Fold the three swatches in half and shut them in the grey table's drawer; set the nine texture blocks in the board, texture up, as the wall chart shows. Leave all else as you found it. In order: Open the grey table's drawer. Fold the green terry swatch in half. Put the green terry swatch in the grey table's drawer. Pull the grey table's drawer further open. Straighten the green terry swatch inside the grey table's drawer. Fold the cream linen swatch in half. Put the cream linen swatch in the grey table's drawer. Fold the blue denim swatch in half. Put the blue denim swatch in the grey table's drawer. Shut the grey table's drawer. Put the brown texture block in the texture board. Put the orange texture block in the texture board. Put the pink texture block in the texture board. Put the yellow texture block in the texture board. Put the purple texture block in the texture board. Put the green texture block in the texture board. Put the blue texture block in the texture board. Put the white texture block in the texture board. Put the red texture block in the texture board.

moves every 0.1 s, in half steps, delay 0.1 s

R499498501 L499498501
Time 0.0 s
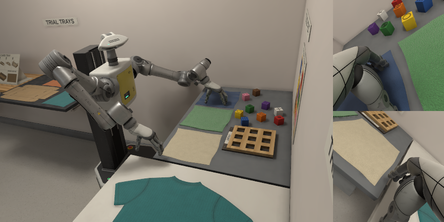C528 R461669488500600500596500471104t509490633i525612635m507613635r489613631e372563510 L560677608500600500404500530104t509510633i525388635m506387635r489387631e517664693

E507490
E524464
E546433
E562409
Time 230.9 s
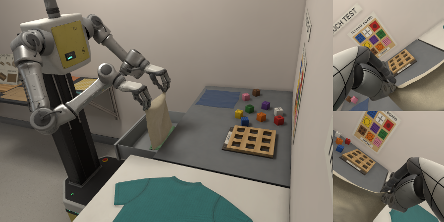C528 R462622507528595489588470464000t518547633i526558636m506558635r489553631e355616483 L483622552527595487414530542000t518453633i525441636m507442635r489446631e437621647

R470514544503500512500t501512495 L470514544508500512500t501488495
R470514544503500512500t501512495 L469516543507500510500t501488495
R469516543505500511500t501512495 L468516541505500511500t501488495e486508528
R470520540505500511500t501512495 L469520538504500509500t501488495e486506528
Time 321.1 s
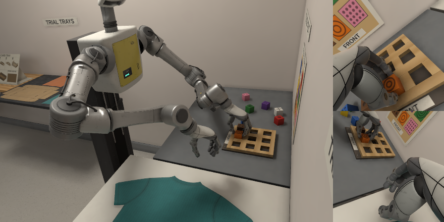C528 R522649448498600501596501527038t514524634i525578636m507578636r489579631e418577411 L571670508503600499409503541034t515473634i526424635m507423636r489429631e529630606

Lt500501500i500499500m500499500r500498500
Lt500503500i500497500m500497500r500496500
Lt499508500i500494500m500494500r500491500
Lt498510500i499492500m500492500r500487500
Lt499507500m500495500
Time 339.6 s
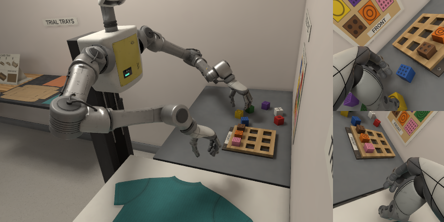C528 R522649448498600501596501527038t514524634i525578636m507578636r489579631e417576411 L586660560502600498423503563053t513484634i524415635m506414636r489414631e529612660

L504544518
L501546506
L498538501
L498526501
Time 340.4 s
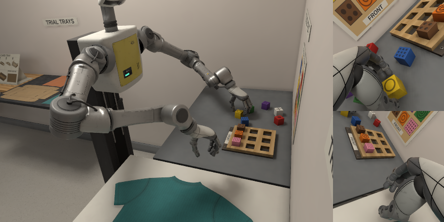C528 R522649448498600501596501527038t514524634i525578636m507578636r489579631e418576411 L587672564502600498423503564053t513484634i524415635m506414636r489414631e526616660

hold
hold
hold
L497498499
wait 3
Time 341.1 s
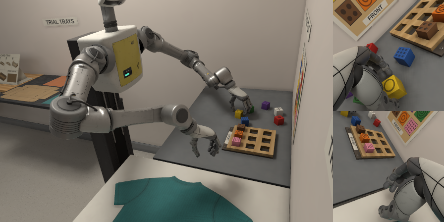C528 R522649448498600501596501527038t514524634i525578636m507578636r489579631e418576411 L587672563502600498423503564053t513484634i524415635m506414636r489414631e526617660

Lt501496500i500503500m500503500r500503500
Lt501493500i500506500m500507500r500506500
Lt502490500i500509500m500509500r500509500
Lt501491500i500510500m500505500r500510500
Lt500497500i500505500m500506500r500505500
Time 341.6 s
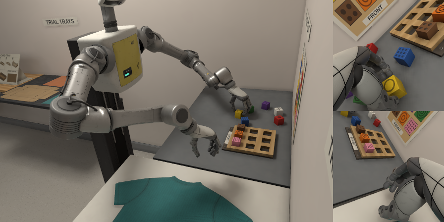C528 R522649448498600501596501527038t514524634i525578636m507578636r489579631e418576411 L587672563502600498423503564037t514476634i524423635m506422636r489422631e526617660

Lt500501500i500501500m500501500r500505500
Lt500492498i500505499m500503499
Lt501482495i499509497m500504498
Lt502478494i499511497m500505498
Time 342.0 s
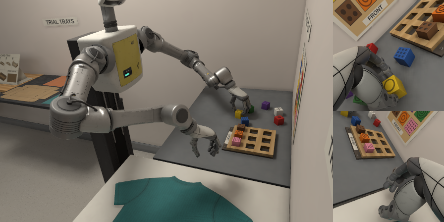C528 R522649448498600501596501527038t514524634i525578636m507578636r489579631e418576411 L587672563502600498423503564034t514475634i525425636m506424636r489428631e526617660

Lt501480495m500506498
Lt501480495i499513497m500508498r500502500
Lt501480495
Lt501480495
Lt501480495
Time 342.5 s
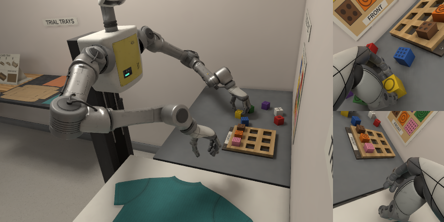C528 R522649448498600501596501527038t514524634i525578636m507578636r489579631e418576411 L587672563502600498423503564031t515472634i525426635m507425635r489430631e526617660

Lt501480495
Lt501480495
Lt501481495i499512497
Lt501482495m499507498
Lt501482495
L498492501t501483495i499511497
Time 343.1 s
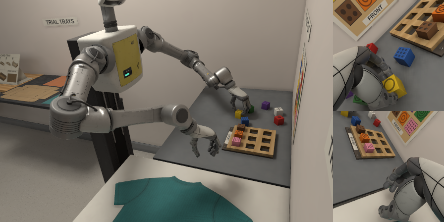C528 R522649448498600501596501527038t514524634i525578636m507578636r489579631e418576411 L587672563502600498423503564031t515472634i525426635m506425635r489430631e526617660

L498480501t501483495m500506498
L498462501t501483495e515476504
L498446501t501481495i499512497m500507498
L500438496500498500500t501480494
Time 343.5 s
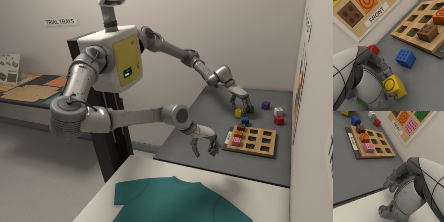C528 R522649448498600501596501527038t514524634i525578636m507578636r489579631e418576411 L586668563502600498423503564031t515472634i525426635m506425635r489430631e527614660

L501442478500496500500t501480494
L504456456500492500500t501480494
L507478433500488500500t501480495i498513497
L508492417500486500500t501480495
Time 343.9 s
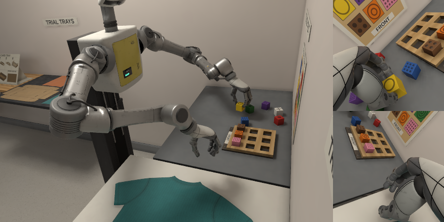C528 R522649448498600501596501527038t514524634i525578636m507578636r489579631e418576411 L587657559502600498422503562031t515472634i525426635m507425635r489430631e531611657

L510496410500484500500t501480495
L510494410502484499500t501481495i499512497
L508496411502484499500t501482495
L506496412499484498500t501483495i499511497m500506498e517508398
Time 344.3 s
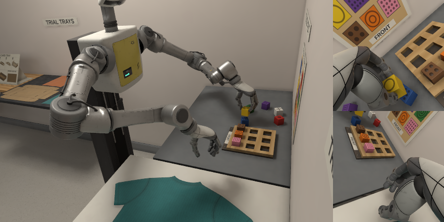C528 R522649448498600501596501527038t514524634i525578636m507578636r489579631e418576411 L590656540502600499415502553031t515472634i525426635m507425635r489430631e537616638

L509496413499484498500t501484495
L509500419499484498500t501484496
L506508436499488498500t501482495m500507498
L503520457499492498500t501480495i499512497
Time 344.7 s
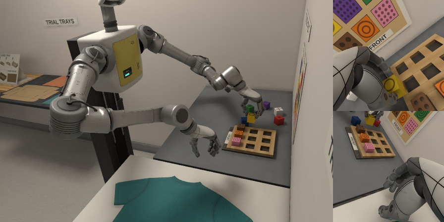C528 R522649448498600501596501527038t514524634i525578636m507578636r489579631e417576411 L592657520502600500409502541031t515473634i525426635m507425635r489430631e539618614

L502534479t501480495
L500540496t501480495
L499532503t501480495m499507498
L499520503t501481495
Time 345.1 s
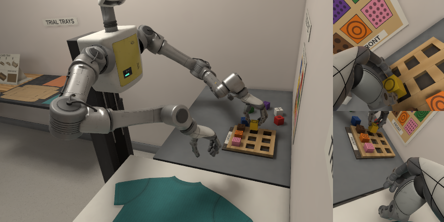C528 R522649448498600501596501527038t514524634i525578636m507578636r489579631e417576411 L593663516502600500408502539031t515472634i525426635m507425635r489430631e537620610

L499508503t501482495i498511497
Lt501482495m500506498
Lt501482495
Lt501482495
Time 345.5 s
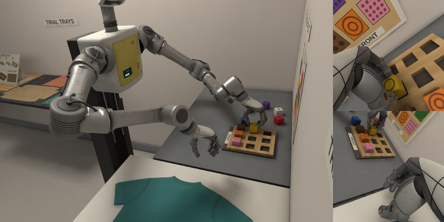C528 R522649448498600501596501527038t514524634i525578636m507578636r489579631e417576411 L593666516503600499408503539031t515472634i524426635m507425635r489430631e536621610

Lt501482495
Lt501482495
Lt501482495
L498500501t501482495
Lt501482495
Lt501482495
L499500503t501482495
L499504503t501482495
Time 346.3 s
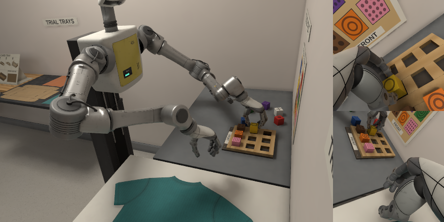C528 R522649448498600501596501527038t514524634i525578636m507578636r489579631e417576411 L593666515503600499408503539031t515472634i524426635m507425635r489430631e536621610

L499508503t501482495
L499508503t501482495
L499508503t501482495
L499508503t501482495
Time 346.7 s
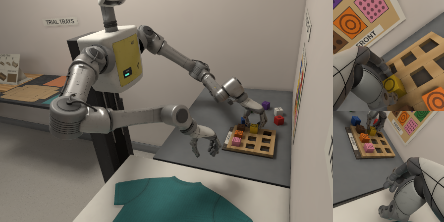C528 R522649448498600501596501527038t514524634i525578636m507578636r489579631e417576411 L593668515503600499408503539031t515472634i524426635m507425635r489430631e536622610

L499508503t501482495
L499506503t501482495
L499504503t501482495
L499504503t501482495
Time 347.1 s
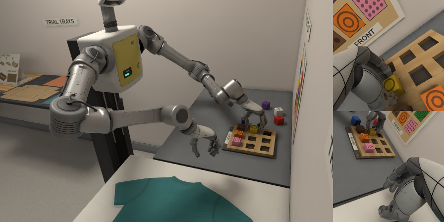C528 R522649448498600501596501527038t514524634i525578636m507578636r489579631e417576411 L593670515503600499408503539031t515472634i524426635m507425635r489430631e535623609

Lt501482495
Lt501482495
Lt501481495
Lt501481495i499512497
Lt501484496i499510498
Lt500493498i500504499m500502499
Lt500501500i500499500m500499500
Lr500499500
Li500499500m500499500r500498500
Lt500501500m500499500r500498500
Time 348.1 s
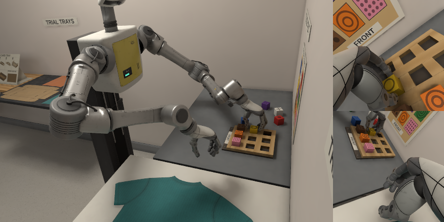C528 R522649448498600501596501527038t514524634i525578636m507578636r489579631e417576411 L593670515503600499408503539034t515474634i525424635m507424635r489430631e535623609

Lt500502500i500498500m500498500r500497500
Lt499506500i500494500m500495500r500493500
Lt499507500i500493500m500494500r500488500
hold
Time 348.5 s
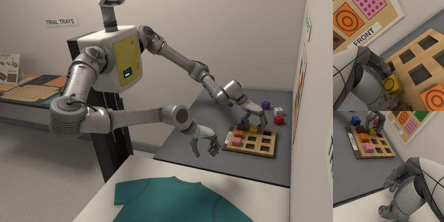C528 R522649448498600501596501527038t514524634i525578636m507578636r489579631e417576411 L593671515503600499408503539043t514478634i525420635m507420635r489424631e535623609

hold
hold
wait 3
L499488503e508490499
L499472503
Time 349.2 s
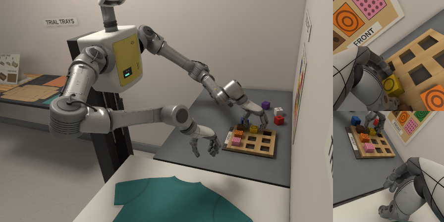C528 R522649448498600501596501527038t514524634i525578636m507578636r489579631e417576411 L593671515503600499408503539049t513482634i525416635m507416635r489416631e535623609

L501456506
L503450512
L513458529500504500500
L528476553500510500500
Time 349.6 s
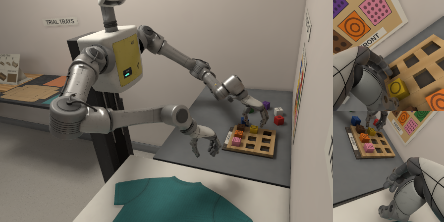C528 R522649448498600501596501527038t514524634i525578636m507578636r489579631e417576411 L593663516503600499408503539049t513482634i525416635m507416635r489416631e537620611

L539490570500514500500
L542496578498514501500e513476567
L544498579498514501500
L544498579500514500500
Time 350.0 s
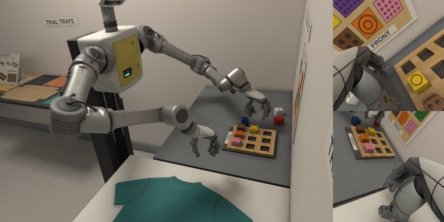C528 R522649448498600501596501527038t514524634i525578636m507578636r489579631e417576411 L601660531503600499412503548049t513482634i525416635m507416635r489416631e540615627

L542498578500514500500
L542498578500514500500
L543498579500514500500
L543498579500514500500
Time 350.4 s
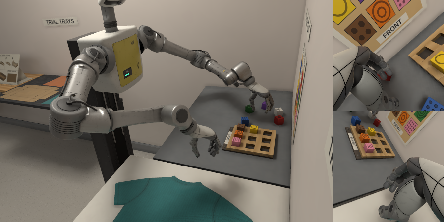C528 R522649448498600501596501527038t514524634i525578636m507578636r489579631e417576411 L609660545503600499417503556049t513482634i525416635m507416635r489416631e541611636

L542498578498514501500
L541498576498514501500
L542498578500514500500
L544498577500514500500e508462523
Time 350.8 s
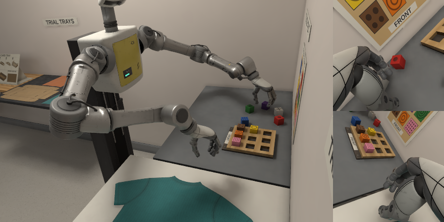C528 R522649448498600501596501527038t514524634i525578636m507578636r489579631e417576411 L620660563502600498424503565049t513482634i525416635m507416635r489416631e541603648

L544498577500514500500e510460517
L540500574500514500500
L530512557500512500500
L519528537
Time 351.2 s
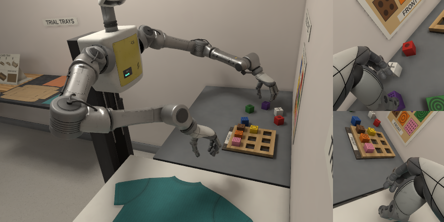C528 R522649448498600501596501527038t514524634i525578636m507578636r489579631e417576411 L629661579502600498432503573049t513482634i525416635m507416635r489416631e542596651

L507540516
L501544506502502499500
L496538502
L496528500
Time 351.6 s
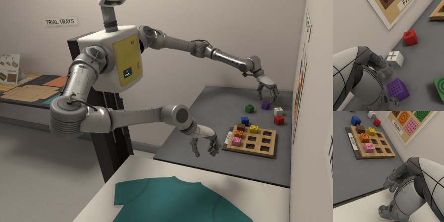C528 R522649448498600501596501527038t514524634i525578636m507578636r489579631e417576411 L631668582501600498433503574049t513482634i525416635m507416635r489416631e542599649

L498514501
hold
L497498499
hold
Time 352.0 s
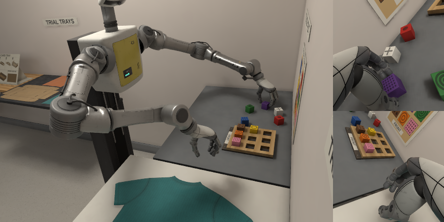C528 R522649448498600501596501527038t514524634i525578636m507578636r489579631e417576411 L631672582502600498434502575049t513482634i525416635m507416635r489416631e541601648

hold
hold
Lt501497500i500503500m500503500r500503500
L499496498t501493500i500506500m500506500r500506500
Lt502490500i500509500m500509500r500509500
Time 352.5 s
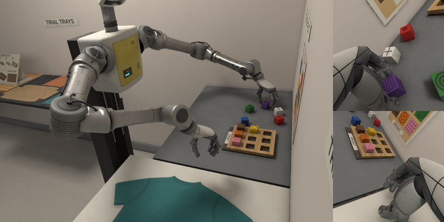C528 R522649448498600501596501527038t514524634i525578636m507578636r489579631e417576411 L631672582502600498434502575043t514479634i525419635m507420635r489419631e542601648

Lt501496500i500505500m500505500r500505500
Lt500497500i500505500m500505500r500505500
Lt500497499i500502499m500501499r500505500
Lt501488497i500506498m500503498
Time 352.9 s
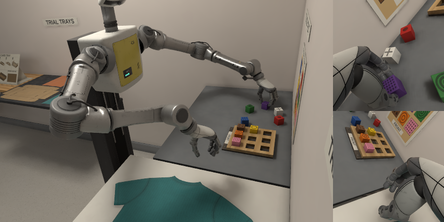C528 R522649448498600501596501527038t514524634i525578636m507578636r489579631e417576411 L631672581502600498434502575034t514475634i525425636m507425636r489426631e542601647

Lt502479494i499510497m499505498
L497498499t502479494i499511497
Lt501480495i499512497m500507498r500501500
Lt501481495
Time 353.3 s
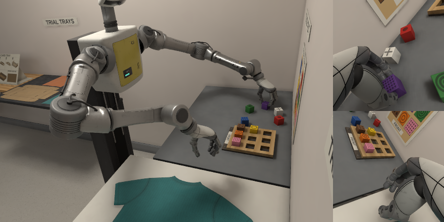C528 R522649448498600501596501527038t514524634i525578636m507578636r489579631e417576411 L631672581502600498434502575031t515472633i525425635m506424635r489429631e542601647

Lt501481495
L498496501t501481495
L496484502t501481495
L496468502t501481495
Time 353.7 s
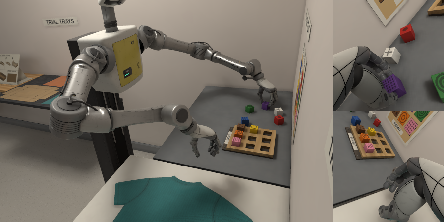C528 R522649448498600501596501527038t514524634i525578636m507578636r489579631e417576411 L631672581502600498434502575031t515472633i525425635m507425635r489430631e542601648

L498448501t501481495
L497438499t501481495
L490440487498498501500t501481495
L480448472498494501500t501481495
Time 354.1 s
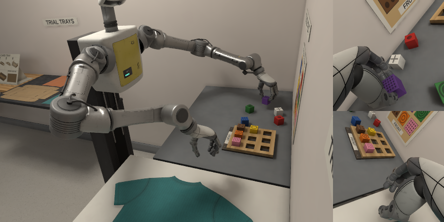C528 R522649448498600501596501527038t514524634i525578636m507578636r489579631e417576411 L630662581502600498433503575031t515472633i525425635m507425635r489430631e542597650

L468468449500492500500t501481495
L460486432500490500500t501481495
L454496424500488500500t501481495
L454498424500488500500t501481495e505522467
